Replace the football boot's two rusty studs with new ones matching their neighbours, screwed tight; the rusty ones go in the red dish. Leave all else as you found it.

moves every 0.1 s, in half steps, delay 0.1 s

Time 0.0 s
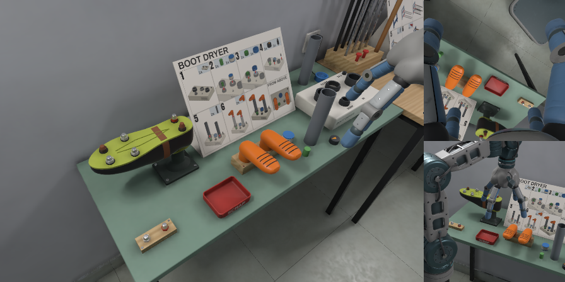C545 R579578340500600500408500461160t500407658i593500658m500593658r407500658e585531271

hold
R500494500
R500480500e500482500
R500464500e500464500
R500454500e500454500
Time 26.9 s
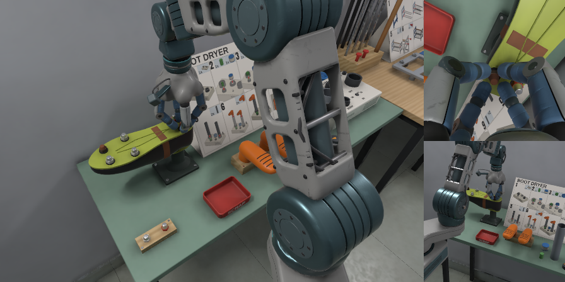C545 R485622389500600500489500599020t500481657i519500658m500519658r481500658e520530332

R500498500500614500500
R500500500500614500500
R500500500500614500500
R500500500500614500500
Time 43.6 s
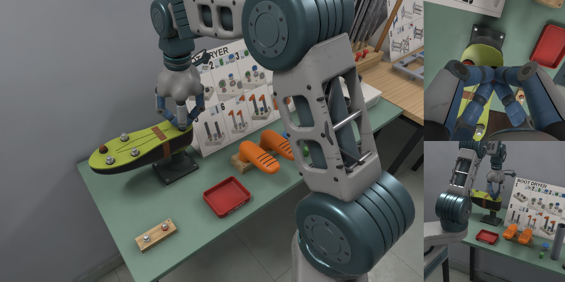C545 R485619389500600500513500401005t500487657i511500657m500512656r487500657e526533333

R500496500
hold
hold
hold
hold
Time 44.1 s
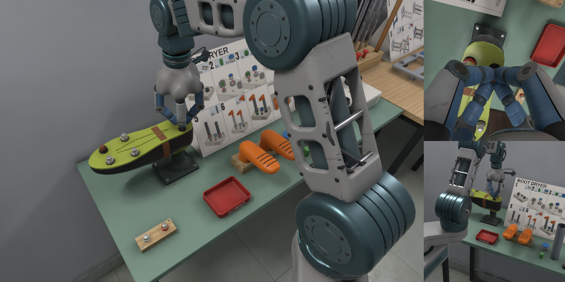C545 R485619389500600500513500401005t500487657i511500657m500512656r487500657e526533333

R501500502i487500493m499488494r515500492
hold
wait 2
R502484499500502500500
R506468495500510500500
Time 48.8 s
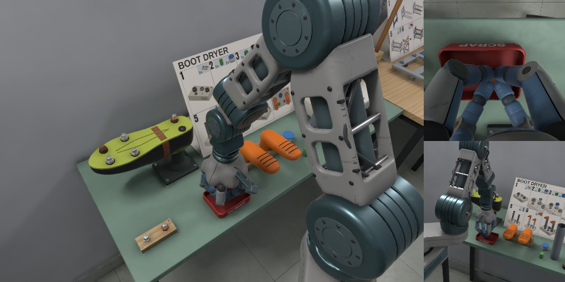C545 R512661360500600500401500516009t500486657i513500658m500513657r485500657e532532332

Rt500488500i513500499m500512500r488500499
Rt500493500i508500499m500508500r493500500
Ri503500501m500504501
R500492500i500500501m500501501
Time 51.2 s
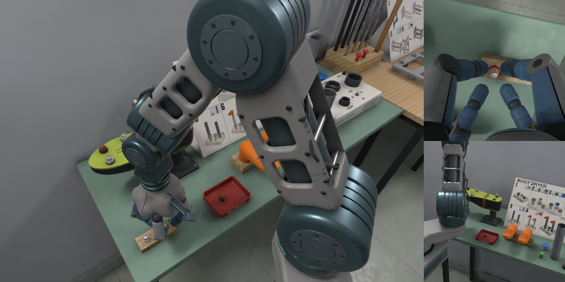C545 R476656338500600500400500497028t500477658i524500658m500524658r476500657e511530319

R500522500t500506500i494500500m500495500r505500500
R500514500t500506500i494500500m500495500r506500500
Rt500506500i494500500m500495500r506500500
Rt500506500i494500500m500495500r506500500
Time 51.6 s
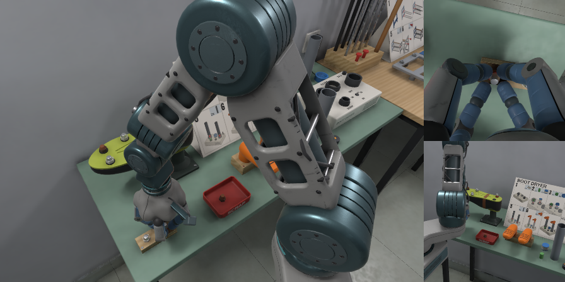C545 R476660338500600500400500497013t500485658i516500658m500518658r482500658e508532321

R500500500t500502500i494500500m500494500r506500500
Rt500501499i499500499m500499499r506500499
Rt500504498i496500498m500497498r502500499
Rt500507497i491500495m500492496r506500496
Rt500508496i489500494m500490495r508500495
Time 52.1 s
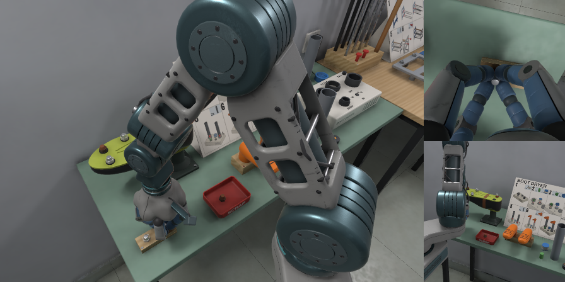C545 R476660338500600500400500497009t500488658i514500658m500516658r486500657e508532320

Rt500507497i489500495
hold
Rt500507497i489500495m500490496r509500496
R500498500
R500496500
R500492500
R500488500
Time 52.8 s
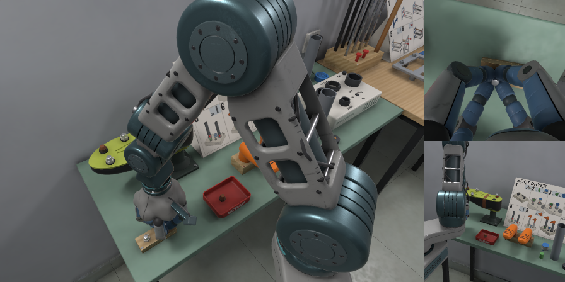C545 R476659338500600500400500497008t500488658i513500658m500515658r486500658e509532320

R500478500
R500464500500498500500
R501446502500486500500
R501428504500472500500i488500494m500489495r510500495
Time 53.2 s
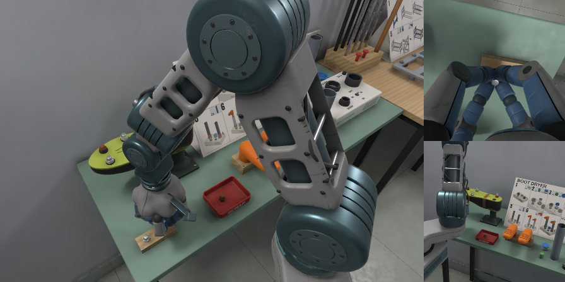C545 R476653338500600500400500495008t500488658i513500658m500515658r486500658e514528317

R502412509499456498500t500508496i487500493m500488494r511500494
R501404512499446498500i486500493m500487493r512500494
R501400512500442500500t500509495i485500492m500486492r513500493
R501400512500440500500m500486493
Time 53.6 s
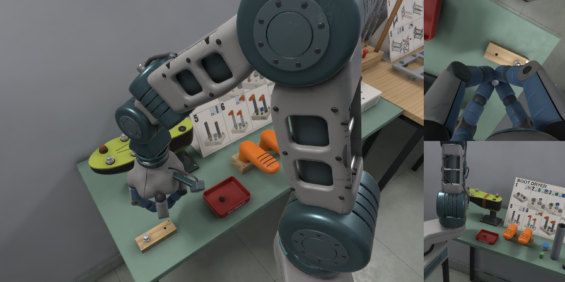C545 R476634340499600500407500463008t500488658i513500658m500515658r487500658e527522312

R504402519500436497500t500509496
R505410534500432497500
R510434560499430498500
R513462585499428498500
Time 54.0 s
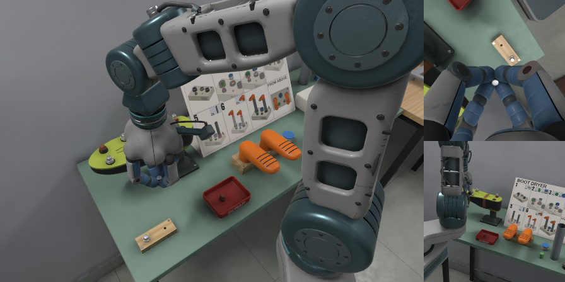C545 R478613347500600500439500421008t500488658i513500658m500515658r487500657e534521310

R516486598500430500500
R515498601500436500500
R518502601500438500500
R518504601502440499500
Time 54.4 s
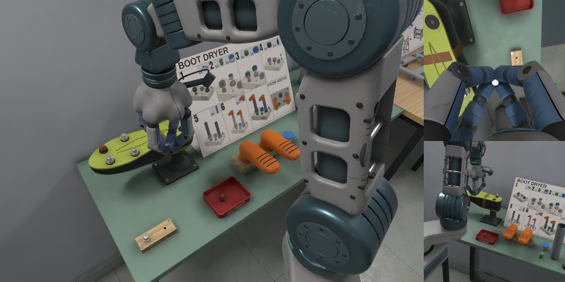C545 R481611365500600499478499403008t500488658i513500658m500515658r487500657e530525320

R516504595503442500500
R513502585503448500500
R510502567501460502500
R506502548501472502500
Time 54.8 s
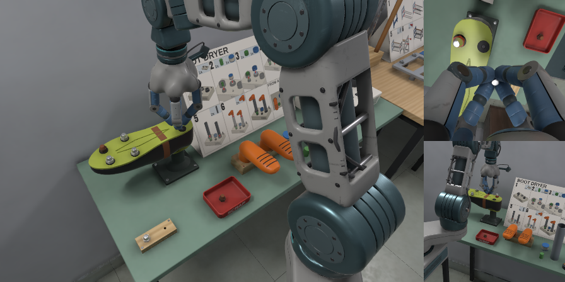C545 R484612386500600499520499402008t500488658i513500658m500515658r487500657e527530330

R504502525503484500500
hold
Rt500507496i487501493m501488494r511501494
Rt500506497i489501494m501490495r509501495
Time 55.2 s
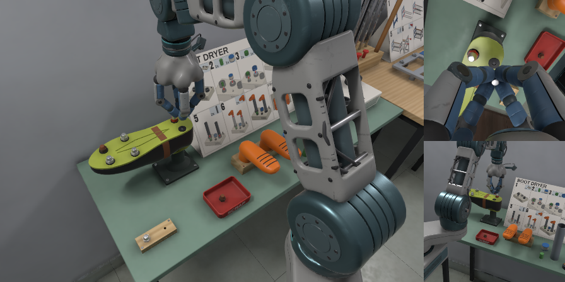C545 R485612389500600500527500404008t500488658i513500658m500515658r487500657e526531332

Rm501490495
R500504500m501490495
R500516500m501490495r509501495
R500526500
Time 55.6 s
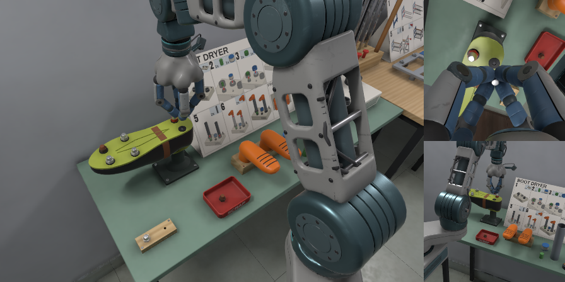C545 R485613389500600500527500404008t500488658i513500658m500515658r486500657e526531332

R500532500
R500530500
R500524500
R500518500
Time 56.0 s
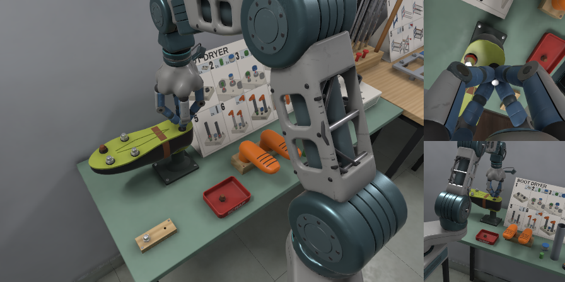C545 R485619389500600500527500404008t500488658i513500658m500515658r486500657e525532333

R500512500
R500508500
R500506500
R500504497500524500500t500507497i488501494m501489495r510501495
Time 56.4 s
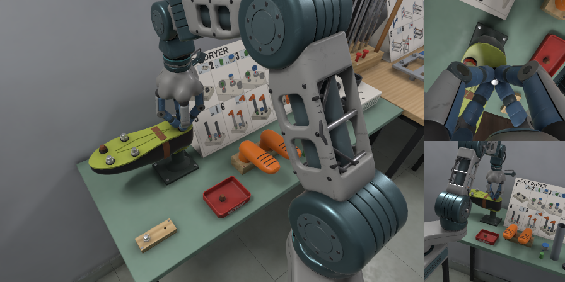C545 R485621389500600500527500404008t500488658i513500658m500515658r486500657e525533334

R500506497500568500500t500508496i487501493m501488494r512501494
R500506497500602500500i486501492m501487493r513501493e500502503
R499504498498614501500t500509496i486501493m501487494
R499504498498616501500i486501493m501487494
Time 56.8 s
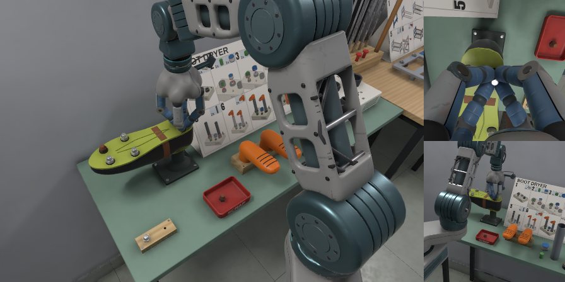C545 R485621389500600501465500406007t500488658i513500658m500514657r486500657e525532334

R499504498499616498500i486501493m501487494
R499504498499616498500
R499504498500616500500
R497504500500614500500
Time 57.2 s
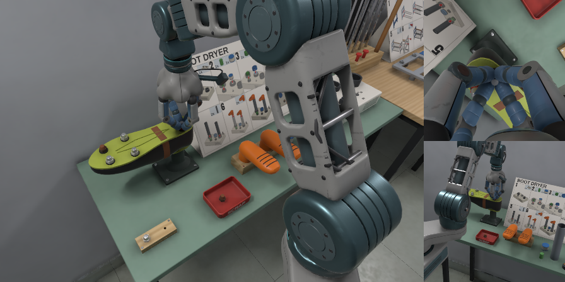C545 R485621389500600500411500454007t500488658i513500658m500515658r487500657e524531333

R498504501500614500500
R498504501500616500500
R498504501500616500500
R498504501500616500500
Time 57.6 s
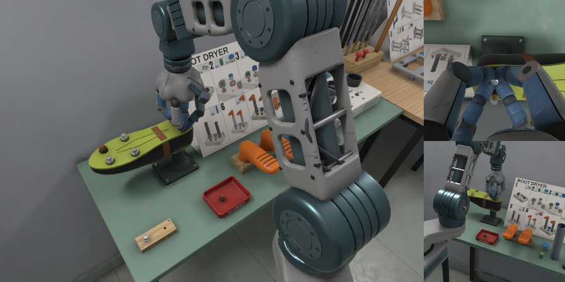C545 R485621388500600500410500544007t500488658i513500658m500515658r487500657e521530332

R498504501500616500500
R500504503501616502500
R500504503501616502500
R500504503500616500500e494500502
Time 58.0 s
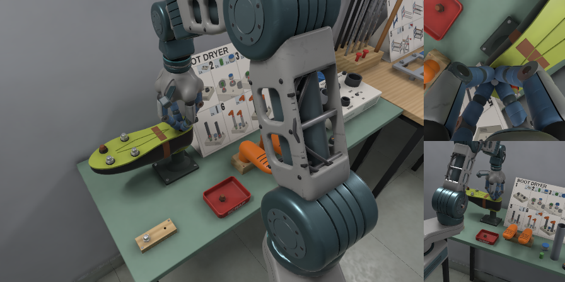C545 R485621388500600500462500593007t500488658i513500658m500514658r487500657e519529331

R500504503500616500500
R501504504500616500500
R502504503500616500500
R502504503500616500500
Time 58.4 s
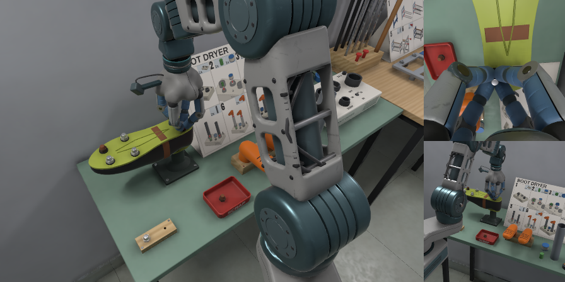C545 R485621388500600500543500590007t500488658i513500658m500514658r486500657e517528331

R502504503500616500500
R504504502500616500500
R504504502500616500500
R504504502500616500500
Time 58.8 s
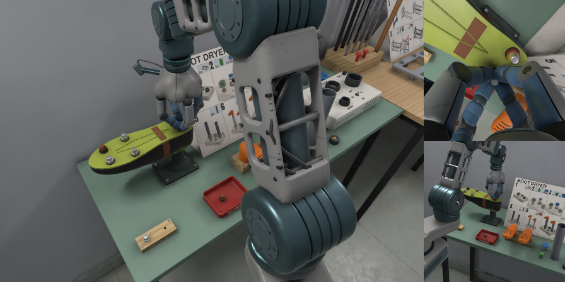C545 R484621389500600500596500529007t500488658i513500658m500514658r486500657e515528330

R503504500500616500500
R502504499499600498500
R502502499499570498500
R502502499499540498500
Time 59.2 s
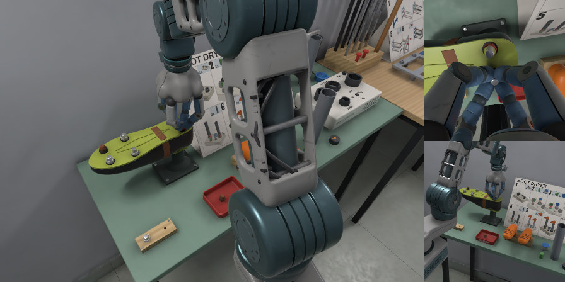C545 R485621389500600500590500456007t500488658i513500658m500514658r486500657e512528329

hold
R502502499500504500500
hold
hold
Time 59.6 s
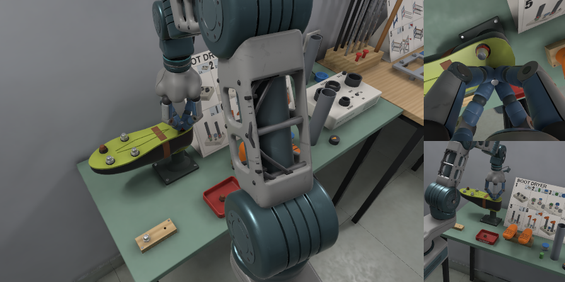C545 R485621389500600500584501446007t500488658i513500658m500514658r486500657e512528328

R502502499499498498500t500505498i493500497m500493497r506500497
R502502499499494498500t500501500i501500500m500501500r501500500
R502502499500486500500t500498500i502500500m500502500r498500500
R502502499500472500500t500496500i504500500m500504500r496500500e512502503
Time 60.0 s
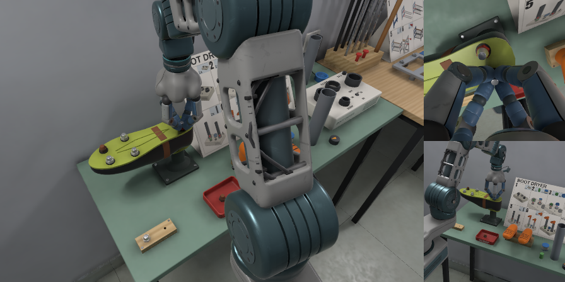C545 R484621389500600500587500450010t500487659i514500658m500516658r485500658e512528328

R502502499500440500500t500491499i506500499m500507499r493500499
R503502500500408500500t500492499i506500499r494500500
R500500500500390500500i503500499m500501500r498500500
R500500500500386500500t500500499
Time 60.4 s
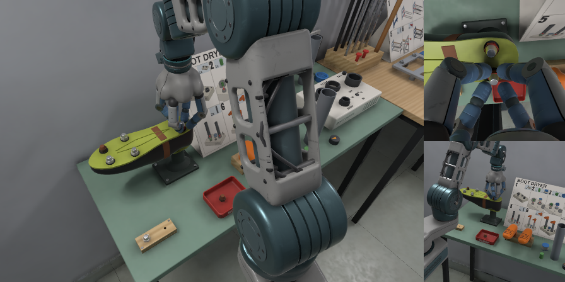C545 R485622389500600500600500496024t500479658i520500658m500522657r479500657e515528329

R500500500500388500500t500502500
R500500500500388500500
R500500500500386500500
R500500500500386500500
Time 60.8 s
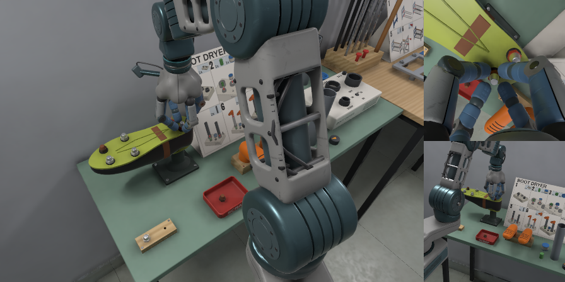C545 R485622389500600500570500571021t500480657i520500657m500520658r480500657e517528330

R500500500500388500500
R500500500499388498500
R500500500499388498500
R501500502498388501500
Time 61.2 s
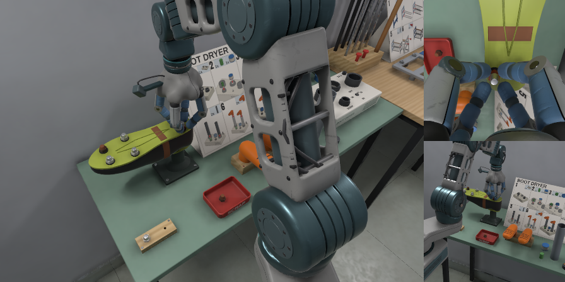C545 R485622389501600500495500600020t500480657i520500657m500520658r480500657e519529331

R500500500498386501500
R500500500500386500500e515506506
R500500500500388500500
R502500499500388500500
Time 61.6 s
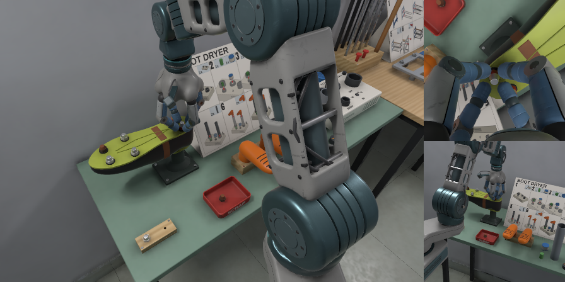C545 R485622389500600500423500564020t500480657i520500657m500520658r480500657e521530333

R500500500500388500500
R498500501500386500500
R500500500500386500500
R500500500500388500500
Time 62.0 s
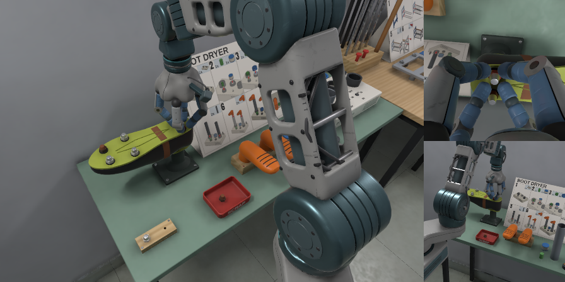C545 R485622389500600500403500476020t500480657i520500657m500520658r480500657e523531333

R499500498500388500500
R500500500500388500500
R500500500500386500500
R500500500500386500500
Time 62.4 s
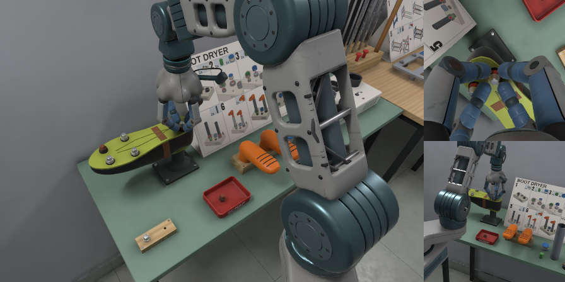C545 R485622389500600500443500418020t500480657i520500657m500520658r480500657e524532334

R500500500500388500500
R500500500501396502500
R500498500501432502500
R500498500500474500500
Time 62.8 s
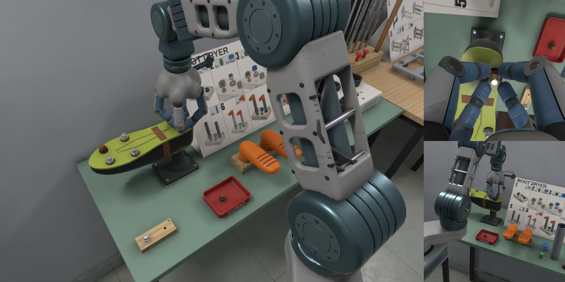C545 R485622389500600500519500402020t500480657i520500657m500520658r480500657e525533334

R500500500
hold
hold
R502500499500504500500t500505500i496500500m500494500r505500500
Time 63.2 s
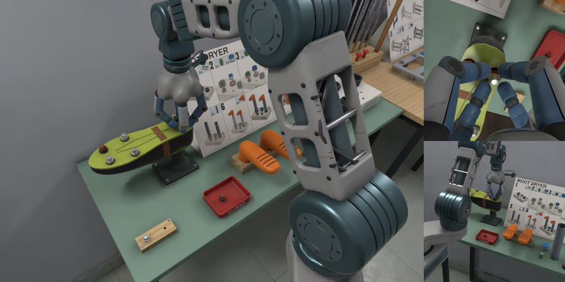C545 R485622389500600500521500402020t500480657i520500657m500520658r480500657e525533334

R502500499500508500500
R500500500500516500500t500505500i496500500m500494500r505500500
R500500500500528500500t500501500i495500500m500494500r505500500e504504502
R500500500500560500500m500499499r505500500
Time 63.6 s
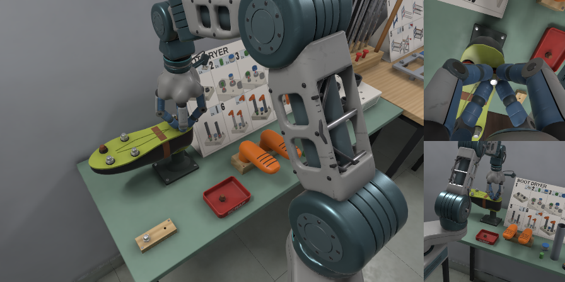C545 R485622389500600500512500401012t500484658i516500657m500515658r485500658e525533334

R501502502500592500500i495500500r500500499
R501502502500610500500t500504498i497500498m500494497r505500497
R500502500500614500500t500507496i492500495m500487494r511500494
R500502500500616500500t500507497
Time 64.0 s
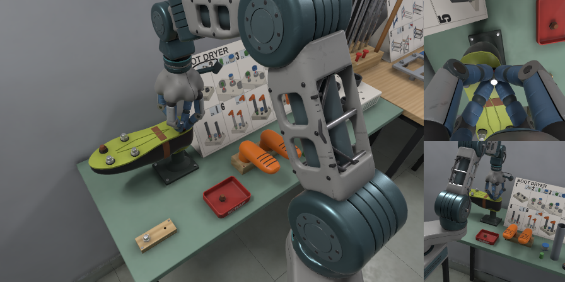C545 R485622389500600500439500420009t500486657i513500657m500514658r485500658e524532333

R501500502500614500500
R501500502500614500500m500489495
R501500502500614500500
R501500502500614500500
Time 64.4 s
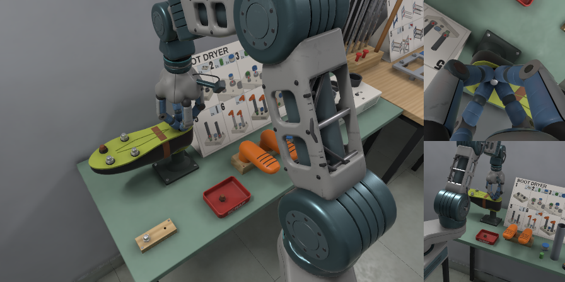C545 R485622389500600500402500481008t500486657i513500657m500514658r486500657e523530333

R501500502499614498500
R501500502499616498500e494500499
R501500502500616500500
R503500500500614500500
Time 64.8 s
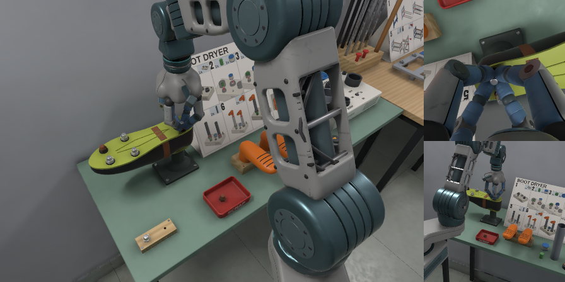C545 R485622389500600500421500561008t500486657i513500657m500513658r486500657e521530332

R503500500500614500500
R502500499500614500500
R502500499500614500500
R502500499500614500500
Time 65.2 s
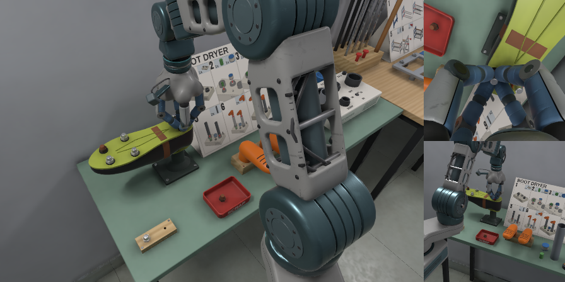C545 R485622389500600500491500600008t500486657i514500657m500513658r486500657e519529331

R502500499500614500500
R502500499500614500500
R502500499500614500500
R502500499500614500500e493500498
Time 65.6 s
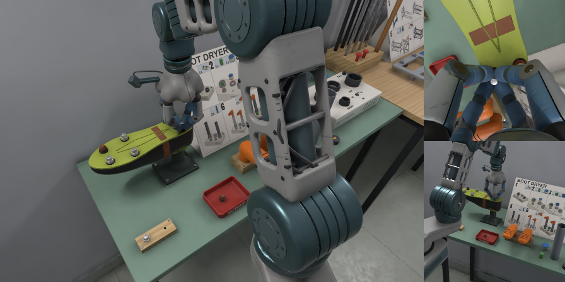C545 R485622389500600500568500573008t500486657i514500657m500513658r486500657e516528330

R502500499500614500500
R502500499500614500500
R500500500500614500500
R500500500500614500500
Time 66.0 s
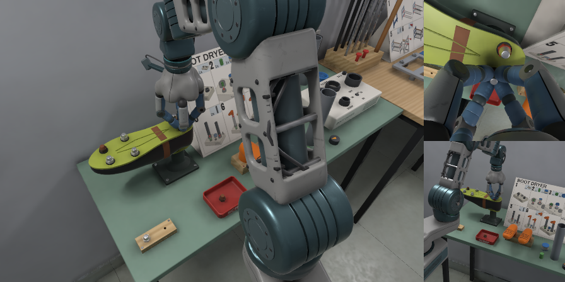C545 R485622389500600500599500488008t500486657i513500657m500513658r486500657e514528329

R500500500500606500500
R500500500500568500500
R500500500500526500500
hold
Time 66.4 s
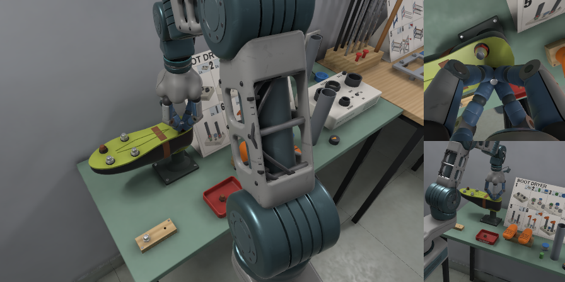C545 R485622389500600500581500441008t500486657i513500657m500513658r486500657e512528328

Ri492501496m499490496r511501495
Ri492501496m499490496r511501495
R500500500500498500500t500503499i496500498m500495498r505500498
R500502500500494500500t500501500i501500500m500500499r500500499
R500502500500488500500t500498500i502500500m500502500r498500500
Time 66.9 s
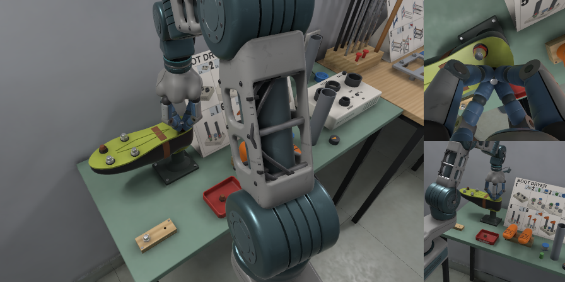C545 R485622389500600500581500442009t500486658i514500657m500513658r486500658e512528328

R500502500500482500500t500496500i504500500m500504500r496500500
R500502500500458500500t500495500i504500500m500504500r496500500
R500502500500422500500i502500500
R500500500500396500500t500499500i501500500m500504500
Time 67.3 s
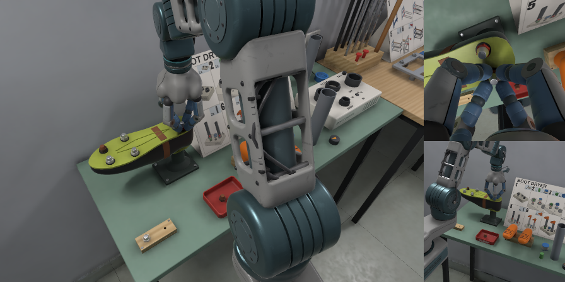C545 R485622389500600500596500472018t500481658i518500657m500518658r481500658e513528329

R500498500500386500500i501500500m500502499e519502508
R500500500500386500500
R503500500500386500500
R500500500498386501500i501500501
